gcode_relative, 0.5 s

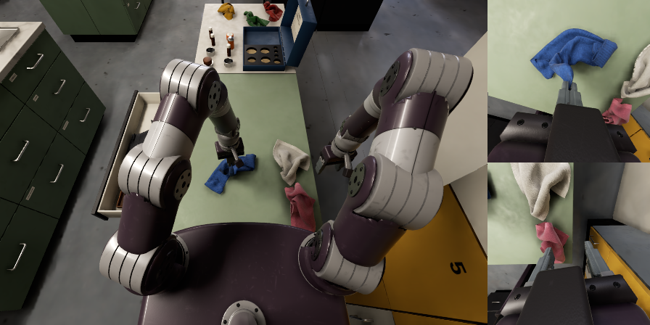R 384 -305 329, 0 0 -100, 17 -98 0, 61. L 437 49 283, 1 0 -100, 22 -98 0, 4. Base. Head 0 60. Camera 9 -2 1024, 50 0 -87, 0 -100 0

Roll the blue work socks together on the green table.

T2 G91 G1 X6.8 Y-50.6 Z10.8 A0.2 B0.1 C-14.8 S0.0
